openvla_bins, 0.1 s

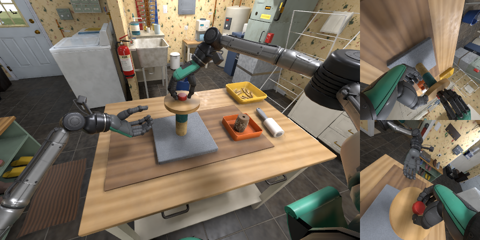R 10 -97 556, 0 75 67, -99 8 -9, 37, tips 15 21 124, 21 73 125, 4 73 125, -13 74 122, -28 76 109. L -127 -24 518, 86 -42 29, -2 -59 -81, 42, tips 15 -18 124, 21 -75 125, 4 -75 125, -13 -76 122, -27 -77 109. Base. Head -19 40. Camera 552, 1 -74 -67

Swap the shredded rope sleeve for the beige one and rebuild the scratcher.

128 128 128 128 112 113 83 128 130 128 128 127 128 128 127 128 128 126 128 128 126 128 128 128 128 128 128 128 111 128 128 128 128 128 128 128 128 128 128 128 128 128 128 128 128 128 128 128 128
